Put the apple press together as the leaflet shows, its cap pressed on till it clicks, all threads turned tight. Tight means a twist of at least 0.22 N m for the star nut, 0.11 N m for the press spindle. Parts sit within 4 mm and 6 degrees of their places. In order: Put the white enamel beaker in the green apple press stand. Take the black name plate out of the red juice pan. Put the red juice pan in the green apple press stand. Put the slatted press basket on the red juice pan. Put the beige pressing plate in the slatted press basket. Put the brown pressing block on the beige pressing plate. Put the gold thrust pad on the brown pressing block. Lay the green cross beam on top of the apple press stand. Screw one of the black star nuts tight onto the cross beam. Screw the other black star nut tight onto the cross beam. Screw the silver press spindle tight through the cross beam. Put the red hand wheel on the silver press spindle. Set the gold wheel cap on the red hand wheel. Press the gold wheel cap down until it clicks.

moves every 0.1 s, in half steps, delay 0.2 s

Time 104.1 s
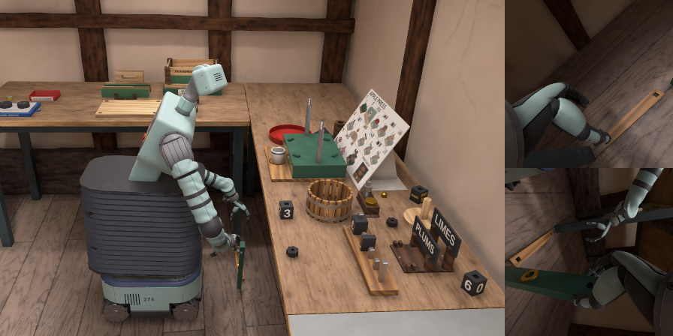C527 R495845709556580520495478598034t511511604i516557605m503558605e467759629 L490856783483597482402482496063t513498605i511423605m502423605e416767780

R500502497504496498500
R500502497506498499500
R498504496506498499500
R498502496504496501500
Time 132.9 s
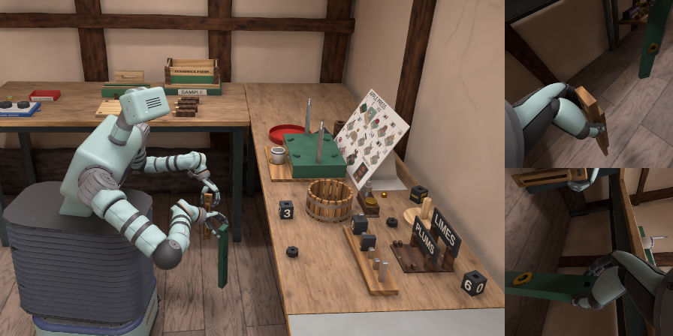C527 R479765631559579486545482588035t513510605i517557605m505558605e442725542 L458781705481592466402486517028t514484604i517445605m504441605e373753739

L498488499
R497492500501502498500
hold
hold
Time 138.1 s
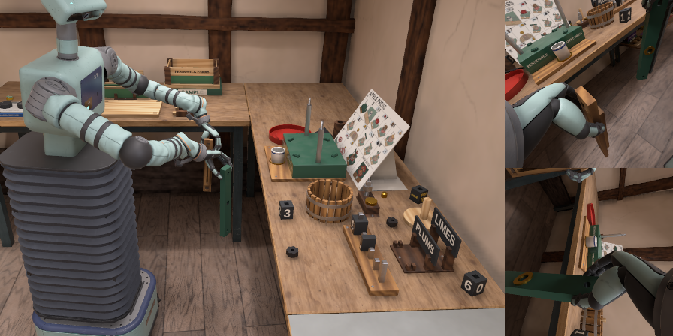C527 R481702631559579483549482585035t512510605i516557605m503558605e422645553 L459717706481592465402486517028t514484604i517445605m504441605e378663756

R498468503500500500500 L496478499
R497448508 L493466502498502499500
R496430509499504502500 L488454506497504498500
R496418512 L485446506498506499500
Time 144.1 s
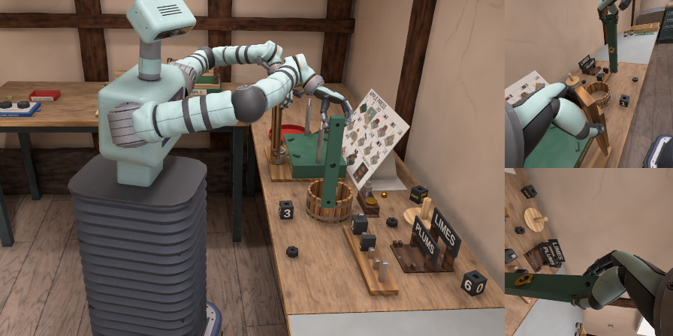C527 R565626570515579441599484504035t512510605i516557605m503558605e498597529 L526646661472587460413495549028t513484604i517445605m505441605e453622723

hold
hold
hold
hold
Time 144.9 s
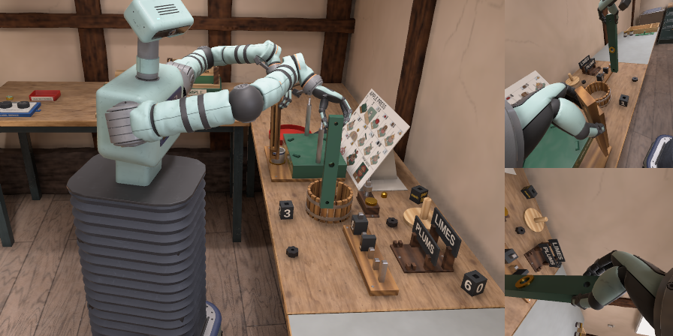C527 R564625570516579441599484504035t512510605i516557605m503558605e498597529 L525646661472587460413495549028t513484604i517445605m505441605e453622723

R506540502504500501500
R505544504504500501500
R504546505506500499500
R501546506
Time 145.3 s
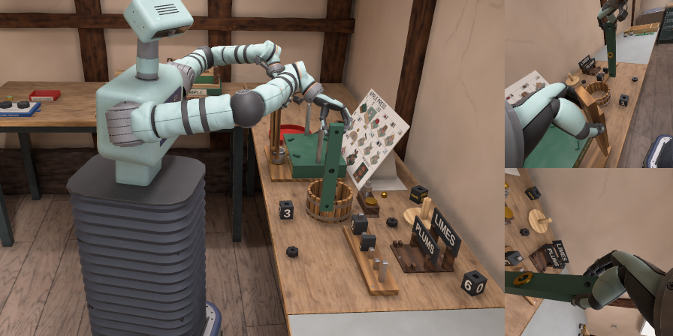C527 R566634571515580442599484504035t512510605i516557605m503558605e499601530 L526646661472587460413495549028t513484604i517445605m505441605e453622723

R499542502
R497538500
R496528499
R496518499 Lt502480495
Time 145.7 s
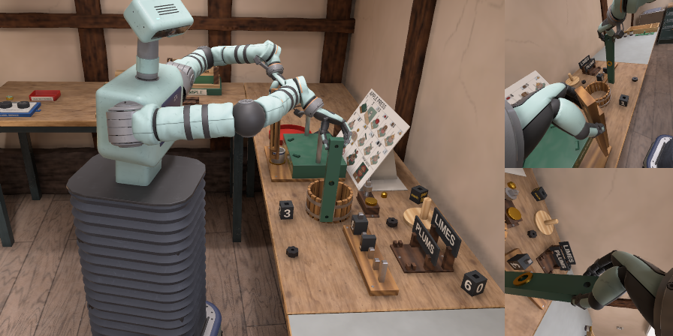C527 R567645572515581444599484503035t512510605i516557605m503558605e500608530 L525646661472587460413495549028t513484604i517445605m505441605e453622723

R496512499
R494510498
R494512498
R496510499
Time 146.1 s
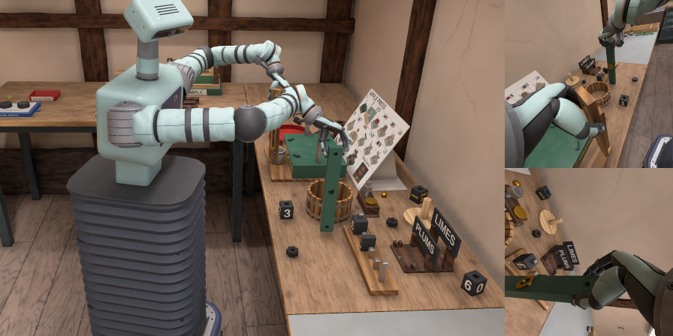C527 R567651572515581444599484504035t512510605i516557605m503558605e500611530 L526646661472587460413495549028t515484604i517445605m504441605e453622723

R497504498
hold
R496492499
hold
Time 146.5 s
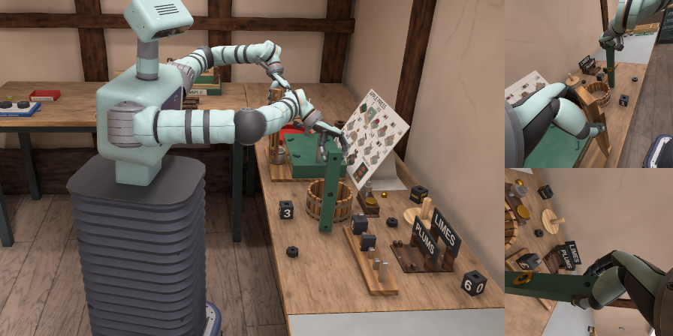C527 R567654572515581444599484504035t512510605i516557605m503558605e500613530 L526646661472587460413495549028t515484604i517445605m504441605e453622723

hold
hold
R496494499
R496498499
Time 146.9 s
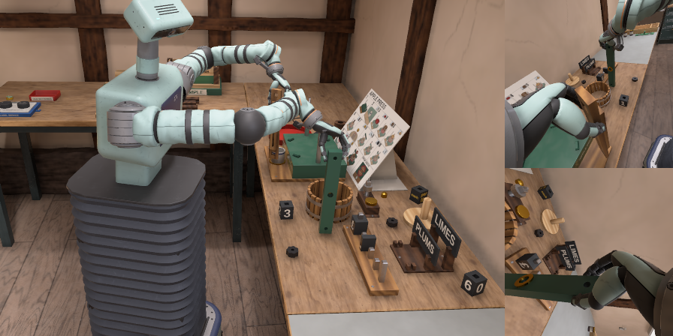C527 R567653572515581444599484504035t512510605i516557605m503558605e500613530 L525646661472587460413495549028t515484604i517445605m504441605e453622723

R496500499
R497498498
R496498499 Lt499480495
R496498499
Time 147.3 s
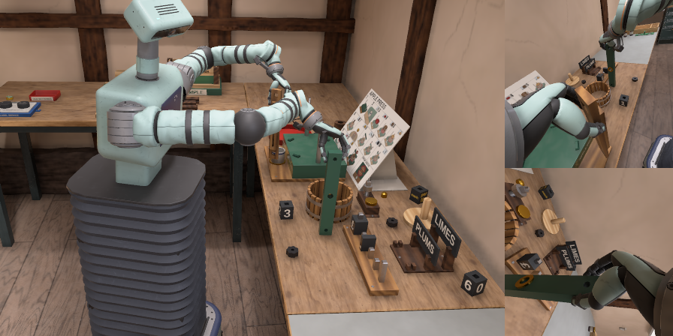C527 R567654572515581444599484504035t512510605i516557605m503558605e500614530 L526646661472587460413495549028t515484604i517445605m504441605e453622723

R496498499
R496498499
R496500499
R494502498
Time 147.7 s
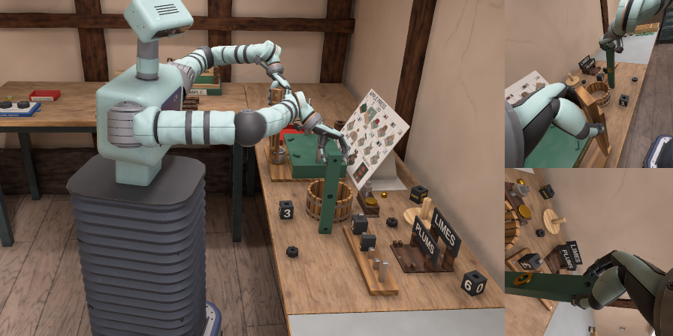C527 R567656572515581444599484504035t512510605i516557605m503558605e500614531 L525646661472587460413495549028t514484604i517445605m504441605e453622723

R497492498
hold
hold
hold
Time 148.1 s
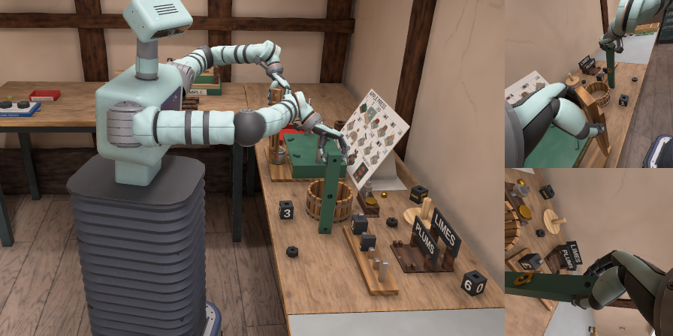C527 R567655572515581444599484504035t511510605i516557605m503558605e500615531 L525646661472587460413495549028t514484604i517445605m504441605e453622723

hold
hold
R493494480506502499500
R491496461511502498500
R495498446516502499500
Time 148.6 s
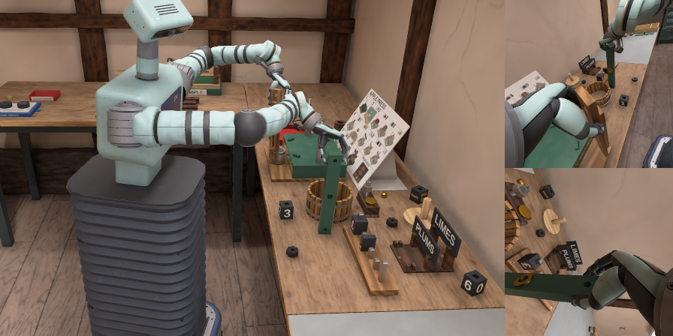C527 R567655571515582445599484503035t511510605i516557605m503558605e500614528 L525646661472587460413495549028t514484604i517445605m504441605e453622723

R497500438517500500500
R499502434520500500500
R499506437520502500500
R498510439519502502500
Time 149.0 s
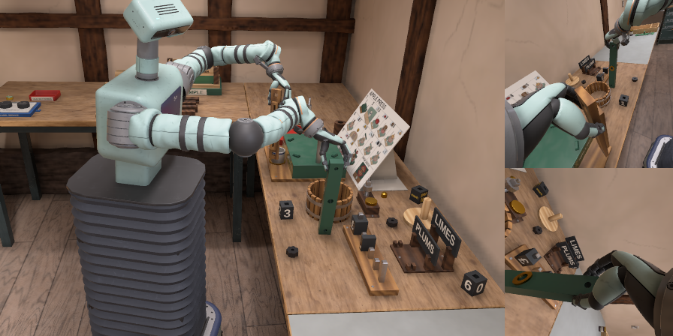C527 R567656560516588455599483501035t511510605i516557605m503558605e499615517 L525646661472587460413495549028t514484604i517445605m504441605e453622723

R498512439519502502500
R498516439522502501500
R498518439520500503500e471514441
R499522442519500502500e473514450
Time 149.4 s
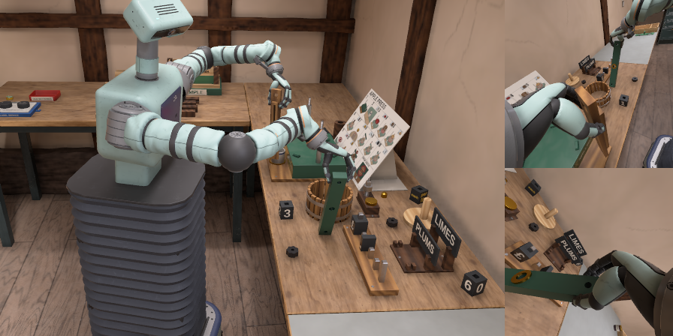C527 R567660545514595471599484496035t511511604i516557605m503559605e493619498 L525646661472587460413495549028t514484604i517445605m504441605e453622723

R499526444519502502500e472518454
R499528444519502502500e471520459
R499530447520500500500e470522460
R498532449520500500500e470522463
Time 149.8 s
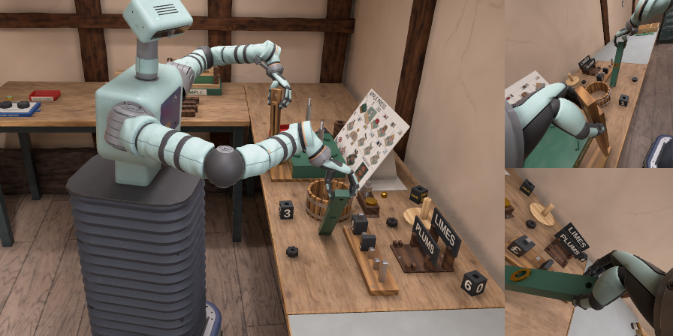C527 R568667533513598485599486493035t511511604i516557605m503559605e486622487 L525646661472587460413495549028t514484604i517445605m504441605e453622723

R498536449520500503500t504535490i501480493m500488496e473524470
R499536452519500502500e475524474
R499538454519502502500e476526479
R499542457519502502500t503536489i500481493e478526483
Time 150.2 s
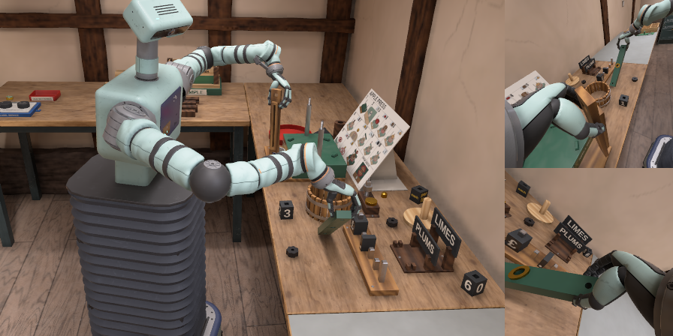C527 R568675523512599501599488491035t511511605i518557605m502559606e480627480 L525646661472587460413495549028t514484604i517445605m504441605e453622723

R498542459520500500500e481522486
R497546460520500500500e481528488
R497546463519500502500t504536489i498483494e489526494
R499546467519500502500e491526498
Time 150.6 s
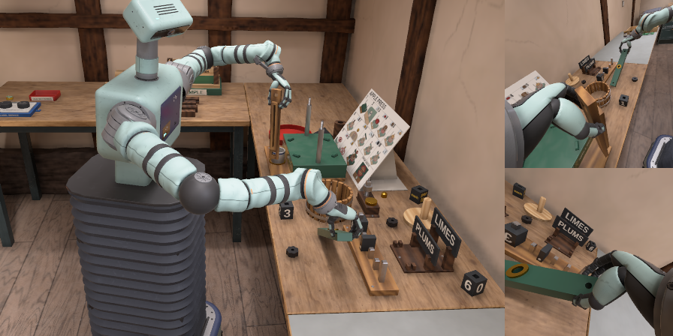C527 R568686514511598517599491489035t511511604i520557605m502559606e474633476 L525646661472587460413495549028t514484604i517445605m504441605e453622723

R498548469520502500500e493530502
R497550473519502502500e494532508
R498552476519500502500t505535490i499481494e499536514
R498554479519500502500e501542518
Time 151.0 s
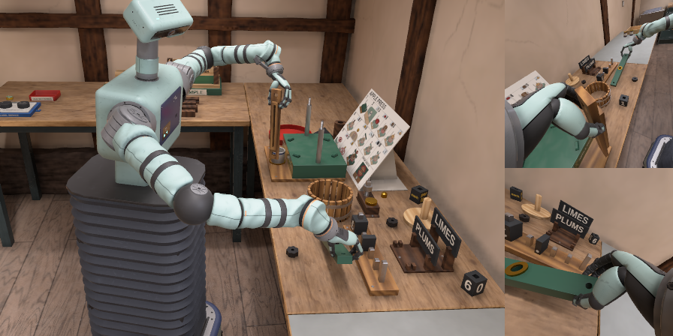C527 R569698507510594531599494487035t510511604i518557605m502560606e472639476 L525646661472587460413495549028t514484604i517445605m504441605e453622723

R497552480519500502500e502548524
R498544486514500501500e504544525
R497534490510502500500e505536524
R496524495507500500500t506535490m500487495e506526522
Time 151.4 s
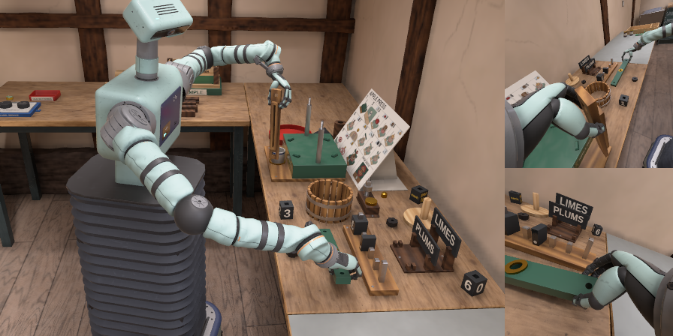C527 R569710504509589545599497486035t511511604i519557605m502560606e472649480 L525646661472587460413495549028t514484604i517445605m504441605e453622723

R497514498506500499500e507518518
R497512498506500499500e507516518
R498512496504500501500e508516519
R500512497504502501500e510514520
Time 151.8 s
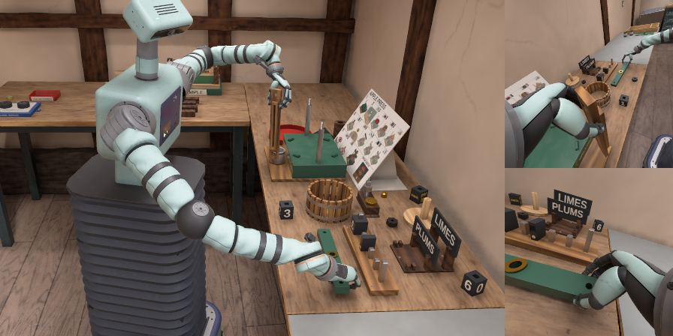C527 R568715503509586550599498486035t511511605i519557605m501560606e472654484 L525646661472587460413495549028t514484604i517445605m504441605e453622723

R500512497504502501500e510512520
R497506498e508506513
Re504502505
Rt507535489
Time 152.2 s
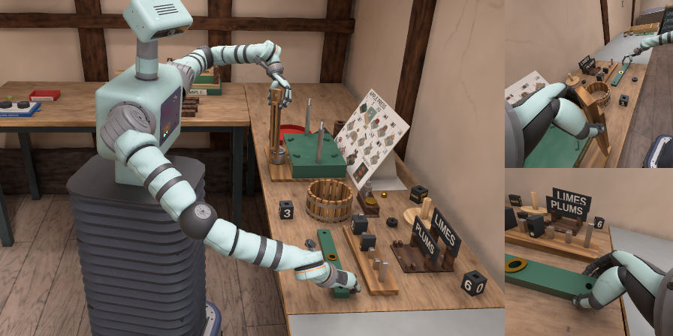C527 R569718503508584553599499486035t511511604i519557605m501560606e473656487 L525646661472587460413495549028t514484604i517445605m504441605e453622723

hold
R499498502t506527494i498486495m501490496
Rt502510499i499495499m500497499
Rt500499500i500501500m500501500
Rt500499500i501501500m500501500
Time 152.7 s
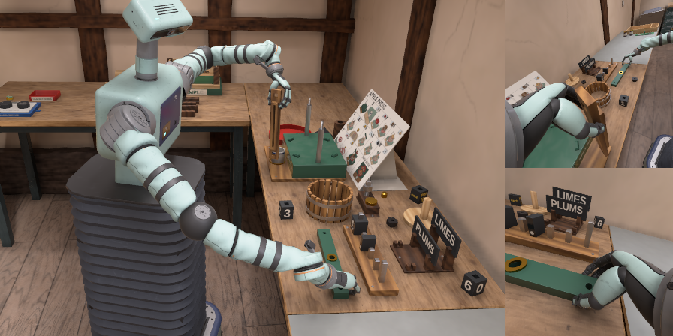C527 R569718503508584553599499486035t511511604i519557605m501560606e473657488 L525646661472587460413495549028t514484604i517445605m504441605e453622723

Rt500499500i501502500m500502500
Rt500499500i500502500m500502500
Rt500497499i500507500m500506499
Rt501494499i499512500m501510499
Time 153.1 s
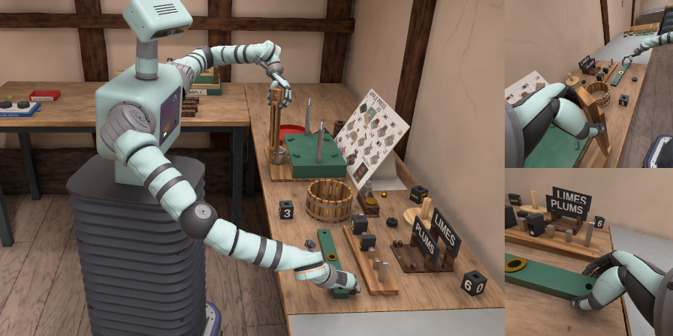C527 R569718503508585553599499486040t511508604i519559605m501561606e473657488 L525646661472587460413495549028t514484604i517445605m504441605e453622723

Rt502494500i499513500m502511499
Rt502498501
hold
Rt500502500i499502500
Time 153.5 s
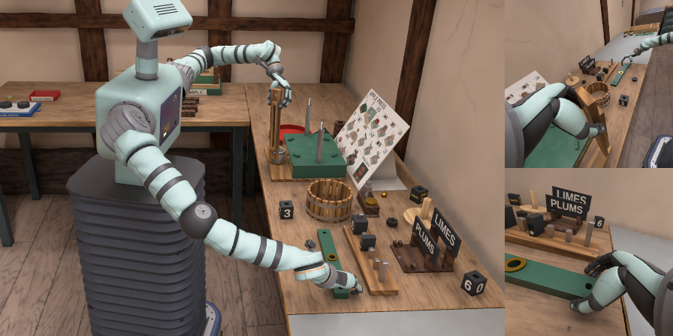C527 R569718503508585553599499486057t512502604i519572605m502572605e474657488 L525646661472587460413495549028t514484604i517445605m505441605e453622723

hold
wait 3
R499496502
hold
hold
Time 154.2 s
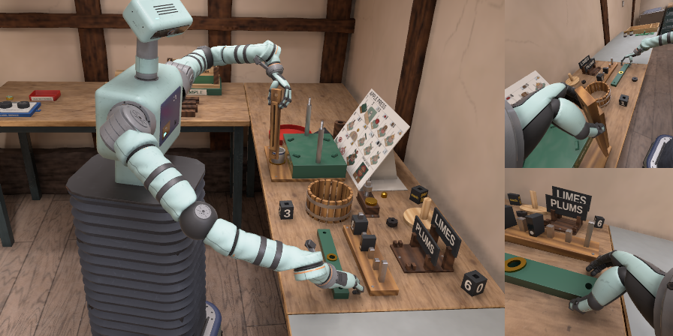C527 R569718503508585553599499486058t513504604i518574605m503574605e474657488 L525646661472587460413495549028t514484604i517445605m504441605e453622723

hold
R497474498 L498490496
R496450499 L500484493500502500500
R492426501 L503480490500504500500
R487410500500498500500e484444448 L504478488500504500500
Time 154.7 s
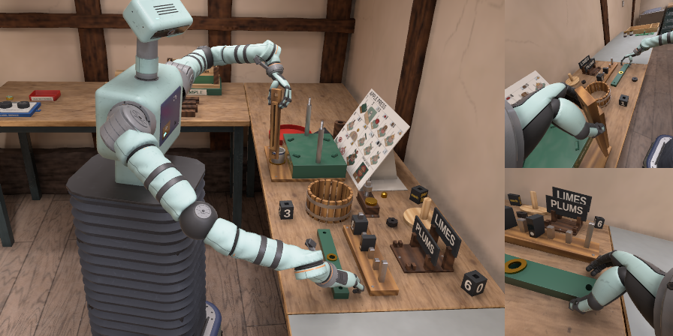C527 R569715503508585552599499486058t513504604i518574605m503574605e472654484 L526645660472587460413495550028t514484604i517445605m504441605e454621723

R481406506494492498500 L505474486500504500500
R473412510491484496500 L508474486500506500500
R469428512486478495500 L508474486500506500500
R469446512482474491500 L508476483501506498500
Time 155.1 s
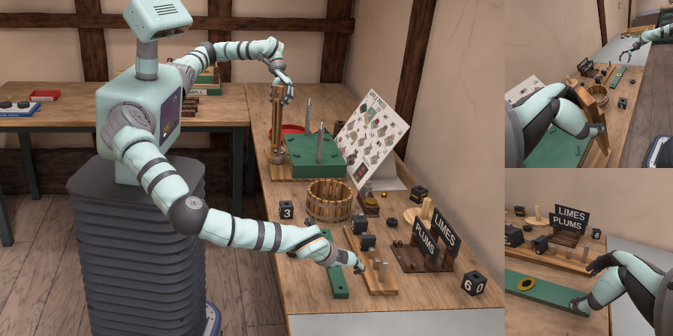C527 R566697504508586550599497490058t513504604i518574605m503575605e468642473 L527640658470587461415495553028t514484604i517445605m505441605e458615721

R469458512480470490500 L507478480500506497500
R468464513483470490500 L508480479498506499500
R469466515484472488500 L509482477500506500500
R470468513484472488500 L509484474500506500500
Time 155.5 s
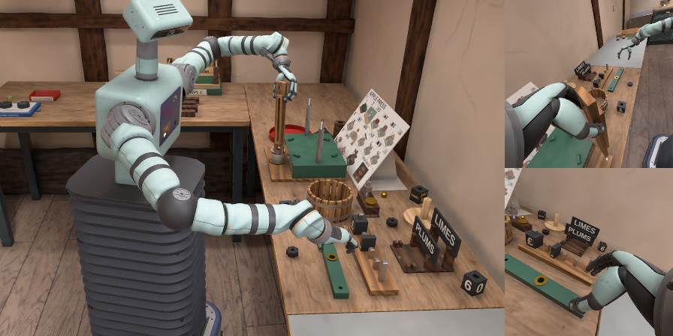C527 R559686506505592538599491511058t513504604i518574605m503575605e463636468 L530636654469587463418495557028t514484604i517445605m505441605e463611720

R469468512484472488500 L510488473500504500500
R469468512484472485500 L509492474500504500500
R468470513486472482500 L509492474498506499500
R468468513488472483500 L509494472498506499500
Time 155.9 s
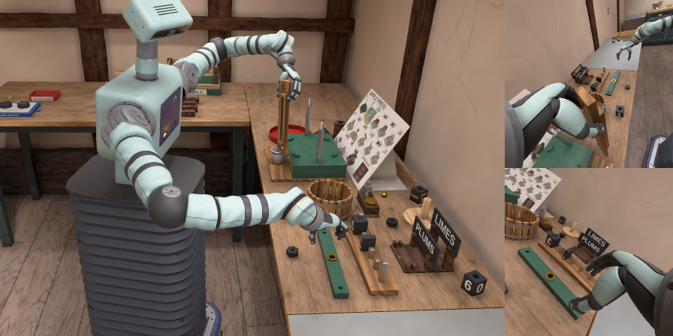C527 R553680509507596527593484533058t513504604i518574605m503575605e459633465 L533634648467587464420494560028t514484604i517445605m505441605e470614717

R469468512488472483500 L509496472501506498500
R469470512490472483500 L510496473501506498500
R467470511492472481500 L510496473500506500500
R467470511492472481500 L509496474498504499500
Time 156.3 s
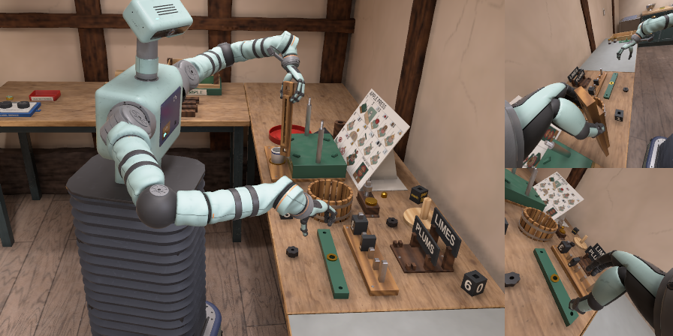C527 R547674511515597520583477551058t513504604i518574605m503575605e455632462 L535633643466587466423495564028t514484604i517445605m505441605e476617715

R466468512493472480500 L509496474498504499500
R467468511494472481500 L509496474500506500500
R467470511496472479500 L510496473500506500500
R467472511496472479500e478502493 L510496473500506500500
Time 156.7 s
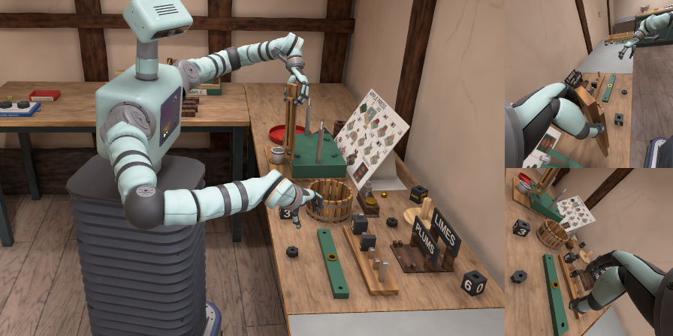C527 R540667514527595517563469571058t513504604i518574605m503575605e448631459 L538633636464587467426495567028t514484604i517445605m504441605e485620710

R469472512497472480500e479506494 L509496474
R472472514498472479500e482512497 L509496474500504497500
R474474518497474478500 L509498474500506497500
R478476523496474479500 L510498473500506500500
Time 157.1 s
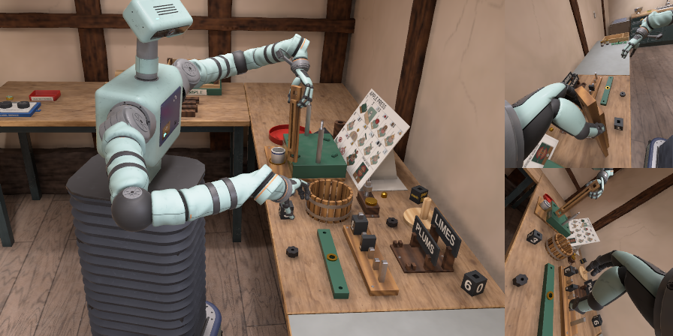C527 R534661516537590522541463583058t513504604i518574605m503575605e442632458 L541633630463587469429495570028t514484604i517445605m504441605e490622705

R485480531493474480500 L510496473500506500500
R491484538490476480500 L510496473500506500500
R497486545490478480500 L509496474500506500500
R500488550488480479500 L509496474498504499500
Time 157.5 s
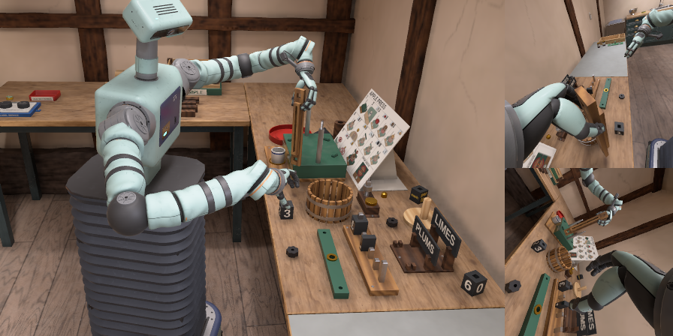C527 R530656522547584526517463591058t513504604i518574605m503575605e443635459 L543633624461587471432495574028t514484604i517445605m505441605e496623700

R502490551487480478500 L509496474498504499500
R502490551489480477500 L509498474500506500500
R502492551489480477500 L510498473501506498500
R503492552491482476500 L510496473501504498500
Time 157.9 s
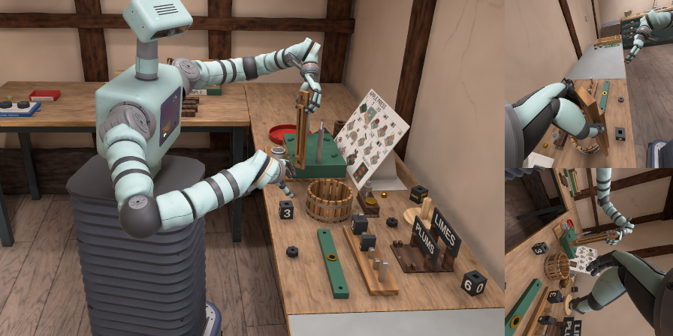C527 R531654533557578526497470595058t513504604i518574605m503575605e450638462 L546633618460587472436495576028t514484604i517445605m504441605e501624694

R503492552493482475500 L509496474498504499500
R502492551493480475500 L509496474498506499500
R502492551493480475500 L509496474500506500500
R503492552496480475500 L509496474500506500500
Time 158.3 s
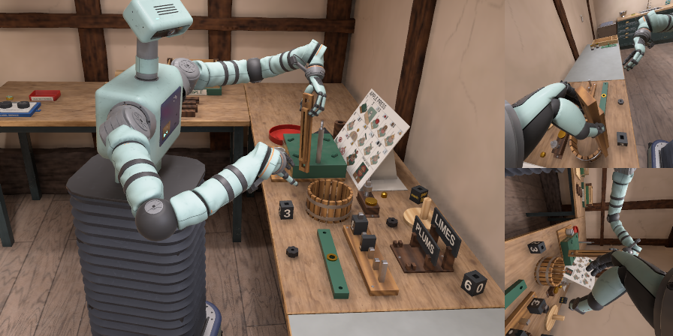C527 R533653545566569530478479595058t513504604i518574605m503575605e456643466 L549634612459587474439495579028t514484604i517445605m505441605e505624689

R503492550499480474500 L509496472500506500500
R503492550499482474500 L509496472500504500500
R503494550502482474500 L509496474498504499500
R503494550502480474500 L509496474498506499500
